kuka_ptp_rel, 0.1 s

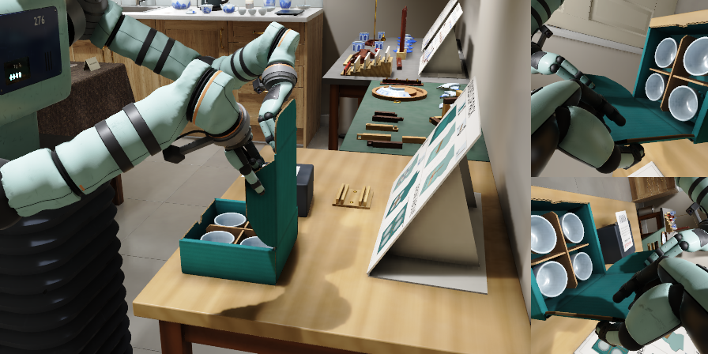R joints 50 35 -24 89 104 -92 -46, 551 -111 181, 44 11 -89, -24 97 0, 15, tips 13 21 103, 13 62 106, 5 37 62. L joints 53 30 -28 88 100 -90 -43, 551 66 181, 44 -11 -89, 24 97 0, 15, tips 14 -21 104, 13 -62 105, 5 -36 63. Torso joints 295. Base. Camera 781 -904 521, -25 89 -37, 96 26 -1

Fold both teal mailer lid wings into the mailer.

R: PTP_REL {A1 0.00, A2 0.00, A3 0.01, A4 -0.07, A5 0.02, A6 -0.01, A7 -0.06}
R: GRIP(17.5)
R: SET_index({index_x 0.0, index_y -1.9, index_z 0.0})
L: GRIP(17.7)
L: SET_index({index_x 0.0, index_y 1.4, index_z 0.0})
